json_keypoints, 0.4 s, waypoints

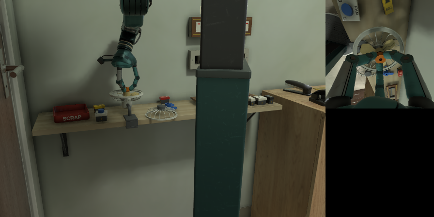R 276 -404 113, 2 -13 -99, -17 -98 12, 19, tips 0 -16 152, 16 9 152, -15 9 152. Base. Camera -126 700 365, 21 -94 -28, -98 -21 -1
{"arm": {"points": [273.5, -388.5, 231.8, 279.0, -384.8, 110.5, 272.4, -422.6, 115.2], "thumb": [0.0, -16.3, 151.6], "index": [16.3, 9.4, 151.6], "middle": [-15.3, 8.9, 152.0]}, "base": [0.0, 0.0, 0.000]}

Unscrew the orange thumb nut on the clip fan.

{"arm": {"points": [264.0, -398.6, 232.7, 263.8, -392.7, 111.4, 290.4, -419.8, 116.0], "thumb": [0.0, 10.8, 135.3], "index": [-16.7, -9.6, 125.7], "middle": [19.7, -9.7, 125.0]}}
